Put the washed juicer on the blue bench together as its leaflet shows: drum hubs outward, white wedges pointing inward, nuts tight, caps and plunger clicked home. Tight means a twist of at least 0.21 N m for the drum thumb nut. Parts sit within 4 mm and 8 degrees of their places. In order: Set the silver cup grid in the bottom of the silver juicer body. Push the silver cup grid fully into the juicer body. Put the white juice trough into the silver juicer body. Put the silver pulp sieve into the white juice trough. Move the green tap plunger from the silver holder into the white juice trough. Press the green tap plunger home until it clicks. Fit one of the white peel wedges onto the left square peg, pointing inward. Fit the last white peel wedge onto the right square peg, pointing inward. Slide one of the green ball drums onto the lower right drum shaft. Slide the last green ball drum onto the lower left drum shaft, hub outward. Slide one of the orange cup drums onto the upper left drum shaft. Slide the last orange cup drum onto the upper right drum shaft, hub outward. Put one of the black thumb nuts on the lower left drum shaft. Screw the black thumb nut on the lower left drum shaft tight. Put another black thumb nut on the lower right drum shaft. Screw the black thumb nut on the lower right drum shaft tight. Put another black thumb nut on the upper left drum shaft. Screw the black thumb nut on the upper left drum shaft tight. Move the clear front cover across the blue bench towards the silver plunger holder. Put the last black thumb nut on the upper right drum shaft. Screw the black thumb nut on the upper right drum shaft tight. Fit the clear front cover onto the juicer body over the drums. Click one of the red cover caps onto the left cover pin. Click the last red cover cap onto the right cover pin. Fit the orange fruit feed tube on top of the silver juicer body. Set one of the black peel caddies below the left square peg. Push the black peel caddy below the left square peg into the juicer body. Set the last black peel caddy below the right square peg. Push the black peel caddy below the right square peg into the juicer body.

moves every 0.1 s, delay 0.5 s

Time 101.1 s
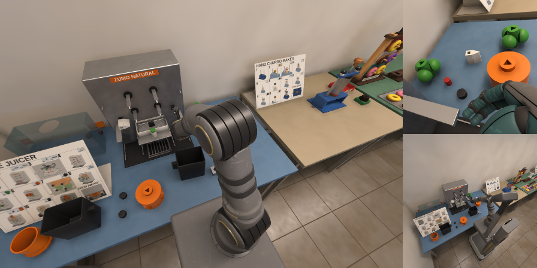C551 R478647382442558557581544538042t512512605i518566605m504567605e510554294

R559527546504494484500
R556531548503495487500
R551535550502496491500
R542542551502498494500
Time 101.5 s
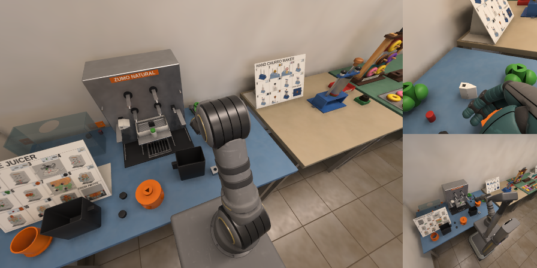C551 R500653395452569554585523547042t512512605i518566605m504567605e511559303

R531546549
R517535535
R508520519
hold
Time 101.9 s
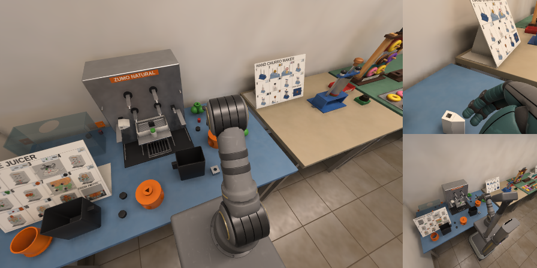C551 R519662410461575553584505554042t512512605i518566605m504567605e515568317

hold
hold
hold
hold
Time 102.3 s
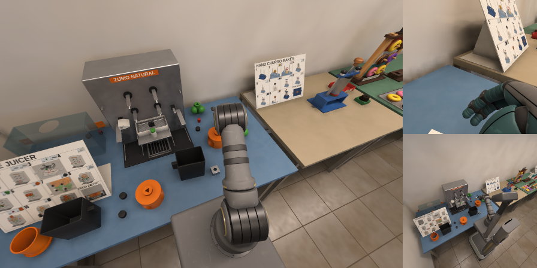C551 R531676425464577553583500556042t512512605i518566605m504567605e521585329

R499499500
R498499500
hold
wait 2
R500500500
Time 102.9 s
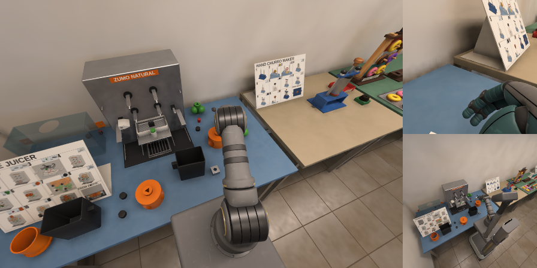C551 R532677427464576554583499556042t512512605i518566605m504567605e521588331

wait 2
R495510506
R490519512499501500500
R487526516
R488525517
R490520514
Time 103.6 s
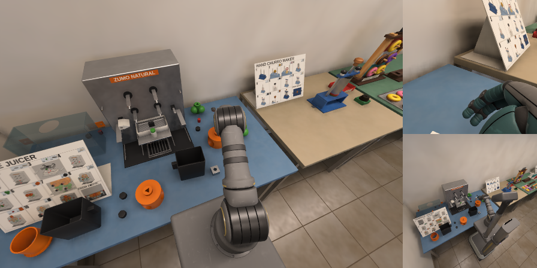C551 R531677427464576554583499556042t512512605i518566605m504567605e521588331

R493514510
R495508506
hold
hold
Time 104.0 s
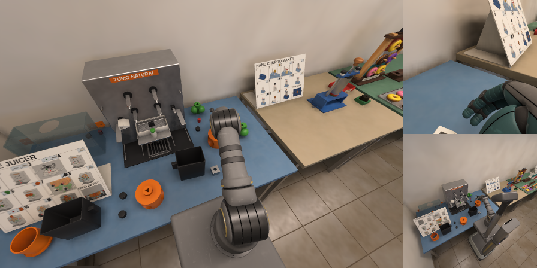C551 R529682430465577554583500555042t512512605i518566605m504567605e517594333

hold
hold
hold
hold
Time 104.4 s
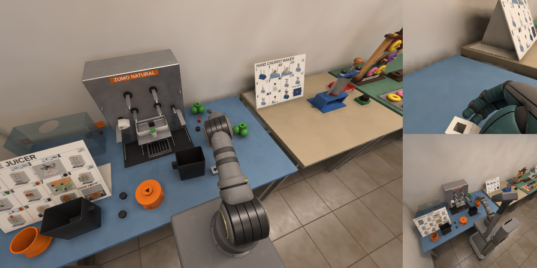C551 R526688434465577554584500555042t512512605i518566605m504567605e514602334

R501500500
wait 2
Rt500507500i500495500m500495500
hold
Rt500506500i500495500m500495500
Rt500505500i500495500m500495500
Rt500505500i500495500m500495500
Rt500505500i500494500m500495500
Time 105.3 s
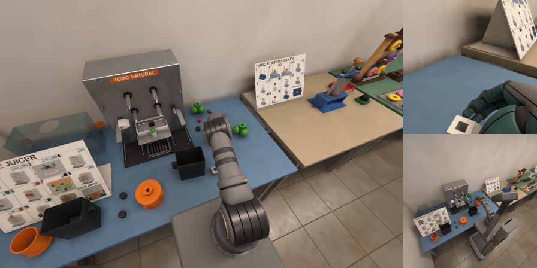C551 R526688434465577554584500555042t512512605i518566605m504567605e513603334

Rt500505500i500494500m500495500
Rt500500499i500499500m500495500
Rt500503499i500497499m500499499
Rt501508498i499495499m500499499
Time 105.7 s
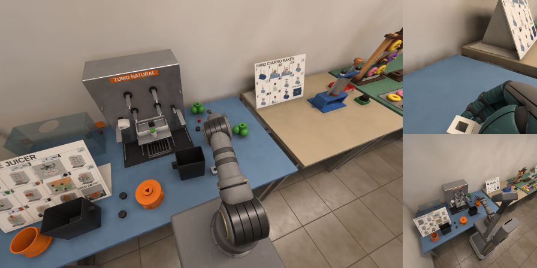C551 R526688434465577554584500555027t513520605i518559605m504560605e513603334

Rt501511498i499494499m500498499
R501499500
R501494500i500494498
R501485500i500493498m500497499
R500481499
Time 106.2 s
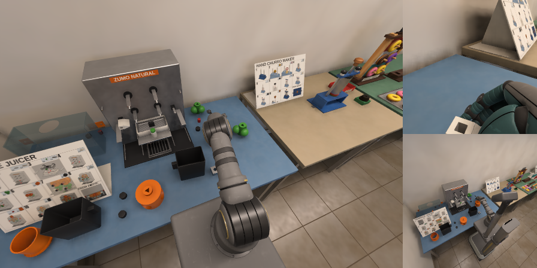C551 R526688434465577554584500555022t512521605i518555606m504555606e513603334

R500486499
hold
hold
hold
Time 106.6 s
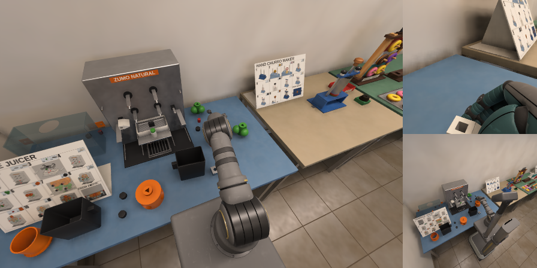C551 R526688434465577554584500555020t513523605i518555606m504556606e513603334

hold
R495478490502504505500
R489457479503508510500
R481442468505514517500e497436473
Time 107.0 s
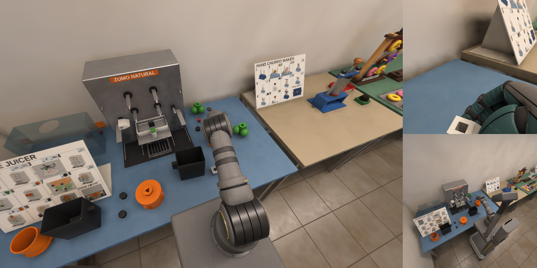C551 R526683434465577554584500555020t513523605i518555606m504556605e513599333

R476440461506517522500e496436466
R472445457507520525500e496441461
R470450455508522527500
R468455455508523527500
